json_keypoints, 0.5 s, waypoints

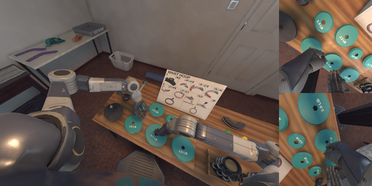R 358 -57 160, 71 40 -57, -61 -3 -79, 14, tips 23 78 101, 21 106 124, 4 106 125, -13 107 122, -28 104 102. L 383 33 171, -37 -79 -48, -13 -47 87, 14, tips 23 -77 101, 21 -106 124, 4 -106 125, -13 -107 122, -28 -104 102. Base. Camera 107 20 736, 60 16 -78, 26 -97 0
{"right": {"points": [271.9, -105.0, 228.9, 367.9, -56.0, 173.5, 347.4, -57.1, 147.0], "thumb": [22.9, 77.6, 101.0], "index": [21.0, 105.9, 124.1], "middle": [4.0, 106.4, 125.3], "ring": [-12.5, 106.7, 121.6], "little": [-28.1, 104.5, 102.1]}, "left": {"points": [426.7, 128.4, 229.6, 380.7, 25.0, 186.1, 385.1, 40.9, 156.7], "thumb": [22.6, -77.4, 101.2], "index": [21.0, -105.9, 124.1], "middle": [4.0, -106.2, 125.3], "ring": [-12.6, -106.9, 121.5], "little": [-28.1, -104.4, 102.2]}, "base": [0.0, 0.0, 0.000]}

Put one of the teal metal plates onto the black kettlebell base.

{"right": {"points": [204.1, -139.0, 217.6, 286.5, -86.8, 145.7, 266.6, -100.6, 121.1], "thumb": [22.8, 77.4, 101.3], "index": [21.1, 105.6, 124.3], "middle": [3.9, 106.3, 125.3], "ring": [-12.6, 106.7, 121.6], "little": [-28.2, 104.3, 102.2]}, "left": {"points": [425.8, 43.4, 216.6, 358.9, -26.8, 143.8, 376.3, -10.1, 119.7], "thumb": [22.6, -77.4, 101.1], "index": [21.1, -105.6, 124.2], "little": [-28.2, -104.3, 102.2]}, "base": [-0.2, 0.1, 0.000]}
